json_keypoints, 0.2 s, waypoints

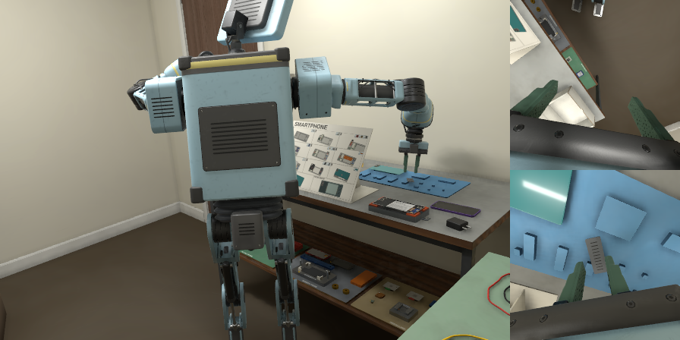R 293 -663 54, -8 11 -99, -24 -97 -9, 31. L 400 163 364, 0 0 -100, 0 100 0, 110. Base. Camera -1405 -126 613, 96 7 -29, 4 -100 -9
{"right": {"points": [302.5, -676.8, 172.9, 298.9, -638.3, 56.4, 286.8, -688.1, 51.7]}, "left": {"points": [400.6, 163.1, 484.2, 400.4, 227.8, 364.1, 400.5, 97.8, 364.4]}, "base": [0.0, 0.0, 0.000]}

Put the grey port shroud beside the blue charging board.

{"right": {"points": [310.7, -679.9, 162.8, 306.5, -641.4, 46.4, 294.6, -691.3, 41.7]}, "left": {"points": [400.3, 163.2, 484.1, 400.3, 228.1, 364.1, 400.4, 98.1, 364.2]}, "base": [0.5, -0.1, 0.000]}
